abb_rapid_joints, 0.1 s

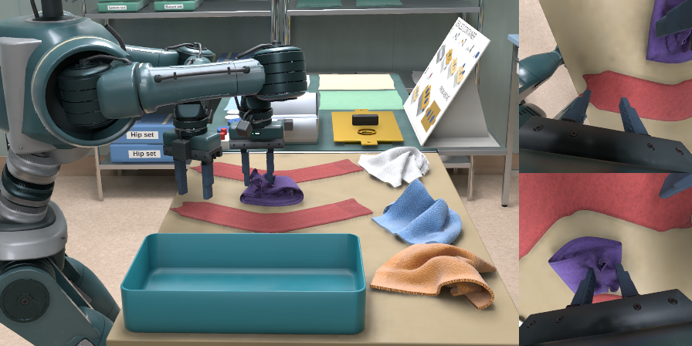R joints 95 21 -105 104 -89 76 16, 409 -39 38, 1 -1 -100, -91 41 -1, 36. L joints 79 2 -91 114 79 -94 150, 263 -64 44, 1 0 -100, 61 -79 1, 51. Torso joints 361. Base. Camera -140 -1514 576, 33 89 -32, 93 -36 -3
T_ROB_R: MoveAbsJ [95.3,21.1,-105.2,103.7,-88.8,76.4,16.0], vmax, fine, tool0;
T_ROB_R: g_MoveTo 36.4;
T_ROB_L: MoveAbsJ [79.5,2.2,-91.0,114.5,79.2,-93.6,149.6], vmax, fine, tool0;
T_ROB_L: g_MoveTo 51.1;
Set_torso [361.1];
Set_base [0.0,0.0,0.0];

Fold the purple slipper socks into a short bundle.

T_ROB_R: MoveAbsJ [95.4,20.7,-105.1,104.7,-88.9,76.4,17.5], vmax, fine, tool0;
